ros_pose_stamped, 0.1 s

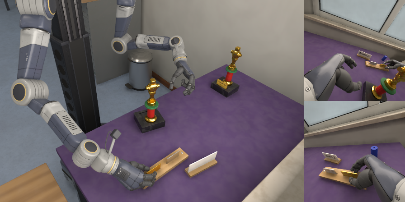R 615 -207 38, 13 76 -64, 99 -17 0, 17, tips 15 31 124, 23 63 126, 6 63 125, -10 40 66, -22 39 60. L 472 137 140, 14 -81 -57, -99 -17 0, 52, tips 15 -13 124, 24 -80 126, 6 -80 125, -10 -40 66, -21 -39 60. Base. Camera 910 -579 774, -48 59 -65, 75 66 5
right_pose: {position: {x: 0.6147, y: -0.2069, z: 0.0378}, orientation: {x: -0.691, y: -0.585, z: -0.323, w: 0.273}}
right_gripper: {position: 0.0174}
right_thumb: {thumb_x: 0.0150, thumb_y: 0.0306, thumb_z: 0.1243}
right_index: {index_x: 0.0233, index_y: 0.0630, index_z: 0.1258}
right_middle: {middle_x: 0.0063, middle_y: 0.0631, middle_z: 0.1251}
right_ring: {ring_x: -0.0096, ring_y: 0.0400, ring_z: 0.0663}
right_little: {little_x: -0.0216, little_y: 0.0394, little_z: 0.0595}
left_pose: {position: {x: 0.4725, y: 0.1370, z: 0.1403}, orientation: {x: 0.677, y: -0.572, z: 0.355, w: 0.297}}
left_gripper: {position: 0.0517}
left_thumb: {thumb_x: 0.0149, thumb_y: -0.0134, thumb_z: 0.1242}
left_index: {index_x: 0.0235, index_y: -0.0799, index_z: 0.1256}
left_middle: {middle_x: 0.0064, middle_y: -0.0804, middle_z: 0.1253}
left_ring: {ring_x: -0.0098, ring_y: -0.0402, ring_z: 0.0664}
left_little: {little_x: -0.0215, little_y: -0.0391, little_z: 0.0601}
base: {forward: 0.0000, left: 0.0000, turn_left: 0.000}

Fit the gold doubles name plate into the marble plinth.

right_pose: {position: {x: 0.6146, y: -0.2063, z: 0.0382}, orientation: {x: -0.691, y: -0.586, z: -0.323, w: 0.273}}
right_gripper: {position: 0.0172}
right_thumb: {thumb_x: 0.0151, thumb_y: 0.0304, thumb_z: 0.1244}
right_index: {index_x: 0.0233, index_y: 0.0621, index_z: 0.1253}
right_middle: {middle_x: 0.0063, middle_y: 0.0636, middle_z: 0.1257}
right_ring: {ring_x: -0.0097, ring_y: 0.0400, ring_z: 0.0664}
right_little: {little_x: -0.0215, little_y: 0.0390, little_z: 0.0599}
left_pose: {position: {x: 0.4726, y: 0.1370, z: 0.1408}, orientation: {x: 0.677, y: -0.572, z: 0.355, w: 0.297}}
left_gripper: {position: 0.0523}
left_thumb: {thumb_x: 0.0145, thumb_y: -0.0131, thumb_z: 0.1248}
left_index: {index_x: 0.0235, index_y: -0.0800, index_z: 0.1256}
left_ring: {ring_x: -0.0099, ring_y: -0.0402, ring_z: 0.0665}
left_little: {little_x: -0.0213, little_y: -0.0392, little_z: 0.0602}
base: {forward: 0.0000, left: -0.0002, turn_left: 0.000}
